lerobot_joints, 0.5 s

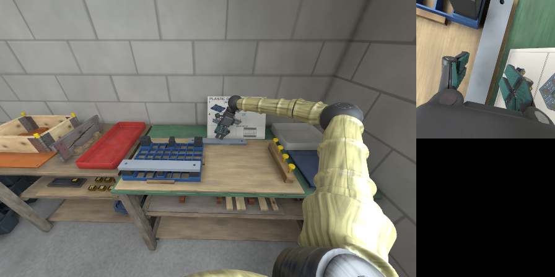R joints 114 67 56 84 117 65 -49, 806 -543 89, 20 31 -93, 84 -54 0, 74. Torso joints 561. Base. Head -31 35. Camera 126 -46 628, 70 -42 -57, -52 -86 0
{"j1.pos": 114.0, "j2.pos": 66.8, "j3.pos": 56.0, "j4.pos": 83.9, "j5.pos": 116.9, "j6.pos": 64.5, "j7.pos": -48.9, "grip.pos": 66, "t1.pos": 561.4, "forward.pos": 0.0, "left.pos": 0.0, "turn_left.pos": 0.0, "pan.pos": -31.1, "tilt.pos": 34.6}

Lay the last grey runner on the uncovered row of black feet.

{"j1.pos": 112.4, "j2.pos": 66.6, "j3.pos": 55.7, "j4.pos": 83.6, "j5.pos": 117.0, "j6.pos": 62.8, "j7.pos": -49.5, "grip.pos": 66, "t1.pos": 561.4, "forward.pos": 0.2, "left.pos": 0.0, "turn_left.pos": 0.0, "pan.pos": -30.9, "tilt.pos": 34.6}
